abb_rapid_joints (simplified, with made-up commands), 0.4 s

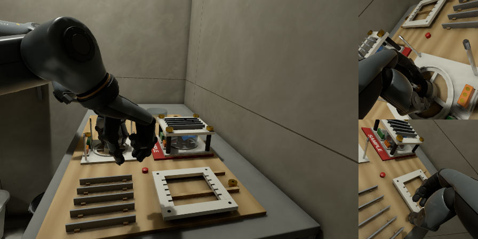R joints 42 62 -38 112 60 -66 26, 617 -190 970, 0 0 -100, 90 43 0, 21, tips 17 28 123, 25 66 125, 6 66 124, -13 40 67. L joints 72 67 -96 116 41 -36 61, 570 108 865, 1 0 -100, -87 50 -1, 35, tips 17 -18 124, 26 -71 125, 6 -68 124, -14 -43 57. Torso joints 636. Base. Camera 602 -574 1171, 27 91 -31, 96 -26 7
T_ROB_R: MoveAbsJ [41.5,62.0,-38.1,111.7,59.5,-65.7,25.9], v10, fine, tool0;
T_ROB_R: g_MoveTo 21.4;
T_ROB_R: Set_thumb [17.0,28.0,123.4];
T_ROB_R: Set_index [25.2,65.7,124.6];
T_ROB_R: Set_middle [5.6,66.0,124.2];
T_ROB_R: Set_ring [-13.1,40.2,66.8];
T_ROB_L: MoveAbsJ [72.2,67.3,-95.5,116.0,41.0,-36.3,61.1], v10, fine, tool0;
T_ROB_L: g_MoveTo 35.4;
T_ROB_L: Set_thumb [17.2,-17.5,123.7];
T_ROB_L: Set_index [25.7,-70.7,124.7];
T_ROB_L: Set_middle [5.6,-68.3,123.6];
T_ROB_L: Set_ring [-13.6,-42.9,56.7];
Set_torso [635.8];
Set_base [0.0,0.0,0.0];

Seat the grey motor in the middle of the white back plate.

T_ROB_R: MoveAbsJ [41.5,62.1,-38.1,111.8,59.5,-65.8,26.0], v10, fine, tool0;
T_ROB_R: g_MoveTo 21.2;
T_ROB_R: Set_thumb [17.0,27.7,123.4];
T_ROB_R: Set_index [25.1,65.9,124.7];
T_ROB_R: Set_middle [5.6,65.4,124.5];
T_ROB_R: Set_ring [-13.1,40.7,66.6];
T_ROB_L: MoveAbsJ [73.7,68.2,-95.3,117.1,43.4,-37.1,60.0], v30, fine, tool0;
T_ROB_L: g_MoveTo 51.9;
T_ROB_L: Set_thumb [17.2,-12.8,123.8];
T_ROB_L: Set_index [26.7,-79.1,124.7];
T_ROB_L: Set_middle [5.6,-82.4,124.5];
T_ROB_L: Set_ring [-13.6,-41.9,61.2];
